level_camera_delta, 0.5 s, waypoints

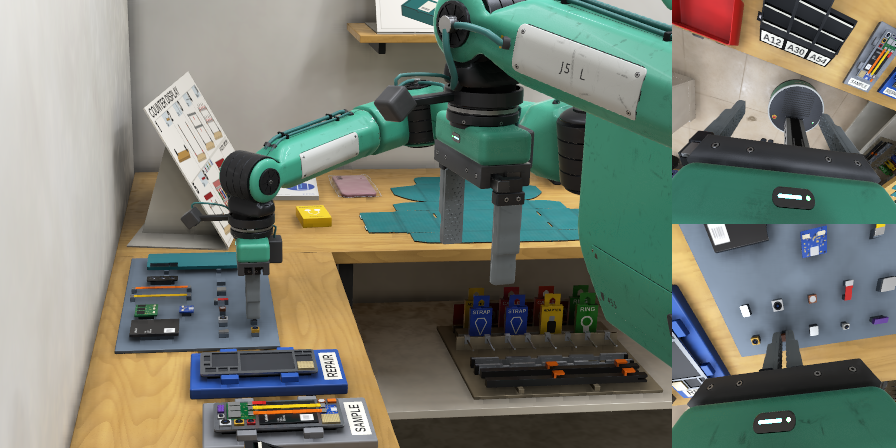R -118 617 1590, 1 100 0, -11 0 99, 7. L 133 317 974, 0 100 0, -28 0 96, 110. Camera 649, 0 29 96, 100 -1 0

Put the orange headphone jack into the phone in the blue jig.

R533466443501500501497 L500500500500500500500
